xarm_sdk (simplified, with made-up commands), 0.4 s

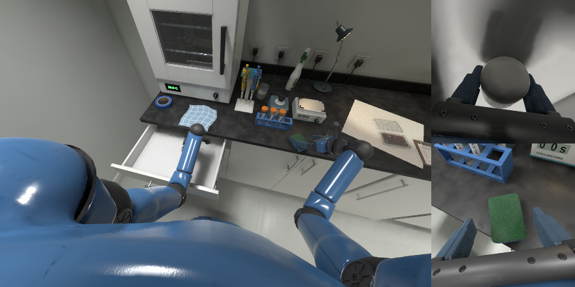R 628 -331 968, 59 41 -69, 57 -82 0, 94. L 503 298 806, -6 36 -93, -98 -17 0, 65. Camera 99 17 1574, 54 14 -83, 25 -97 0
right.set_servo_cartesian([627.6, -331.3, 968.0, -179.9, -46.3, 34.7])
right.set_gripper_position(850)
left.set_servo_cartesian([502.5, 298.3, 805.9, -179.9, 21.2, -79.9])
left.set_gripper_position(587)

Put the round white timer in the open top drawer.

right.set_servo_cartesian([627.8, -331.1, 967.9, -179.9, -46.3, 34.8])
left.set_servo_cartesian([505.6, 298.2, 818.8, -179.9, 5.0, -75.2])
left.set_gripper_position(517)
